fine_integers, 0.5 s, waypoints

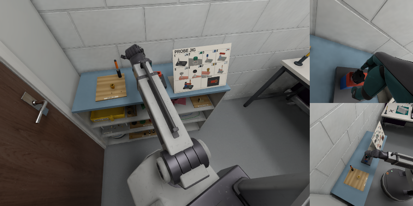R 648 -134 140, 0 0 -100, 61 -79 -1, 32, tips 15 13 122, 15 83 123, 6 36 87, -8 31 78, -18 32 70. Camera 18 134 690, 51 -29 -81, -49 -87 0
64837,-13352,14035,-29690,-10111,5,3196,1465,1278,12234,1486,8323,12294,612,3623,8677,-845,3125,7847,-1837,3232,7035

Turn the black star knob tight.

60842,-11167,13860,-29668,-10082,27,3194,1460,1292,12236,1454,8165,12263,582,3550,8610,-923,3093,7750,-1821,3248,7076
